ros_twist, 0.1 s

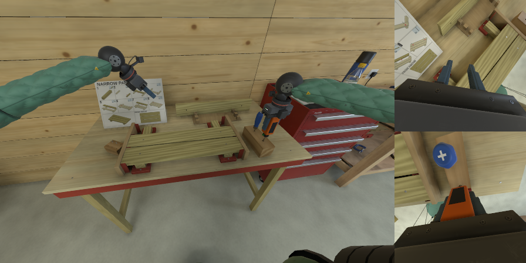R 596 -442 164, 2 0 -100, 7 -100 0, 42. L 814 118 274, 27 -49 -83, -87 -50 1, 37. Base. Head -9 39. Camera 146 -16 555, 76 -12 -64, -16 -99 0

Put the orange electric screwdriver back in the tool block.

right_twist: {linear: {x: -0.001, y: 0.002, z: -0.023}, angular: {x: 0.00, y: 0.00, z: 0.00}}
right_gripper: {position: 0.032}
left_twist: {linear: {x: 0.000, y: 0.000, z: 0.000}, angular: {x: 0.00, y: 0.00, z: 0.00}}
left_gripper: {position: 0.037}
cmd_vel: {linear: {x: 0.000, y: 0.000}, angular: {z: 0.00}}
head: {pan: 0.00, tilt: 0.00}
